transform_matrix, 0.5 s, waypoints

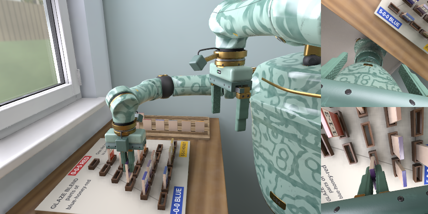R 553 -185 81, 0 0 -100, -91 42 0, 7. L 329 -14 275, 0 0 -100, -7 -100 0, 110. Base. Camera 611 428 466, -25 -92 -31, -96 28 -4
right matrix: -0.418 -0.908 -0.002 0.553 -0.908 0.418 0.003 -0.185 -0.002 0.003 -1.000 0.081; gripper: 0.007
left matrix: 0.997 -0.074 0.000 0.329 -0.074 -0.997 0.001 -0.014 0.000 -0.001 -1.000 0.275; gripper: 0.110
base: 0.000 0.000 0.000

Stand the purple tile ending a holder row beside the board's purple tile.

right matrix: -0.417 -0.909 -0.011 0.553 -0.909 0.417 -0.013 -0.186 0.016 0.005 -1.000 0.062; gripper: 0.000
left matrix: 0.997 -0.074 0.000 0.328 -0.074 -0.997 0.000 -0.014 0.000 0.000 -1.000 0.275
